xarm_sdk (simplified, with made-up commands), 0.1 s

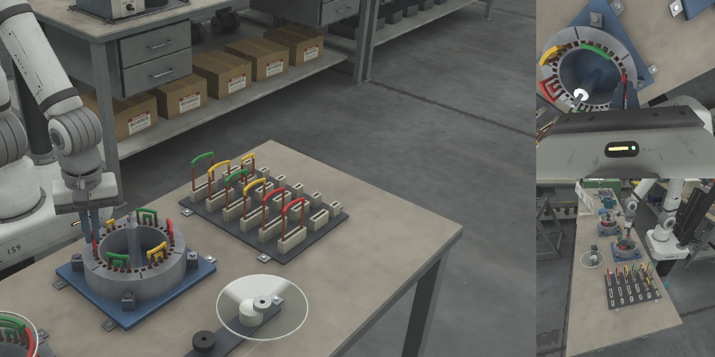R 374 44 964, 0 0 -100, -41 -91 0, 4. Camera 1246 -345 1675, -60 59 -54, 68 73 3
arm.set_servo_cartesian([373.7, 44.1, 964.3, -180.0, 0.2, -24.3])
arm.set_gripper_position(30)

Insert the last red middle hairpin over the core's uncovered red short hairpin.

arm.set_servo_cartesian([373.7, 44.0, 955.7, -180.0, 0.2, -24.3])
arm.set_gripper_position(0)
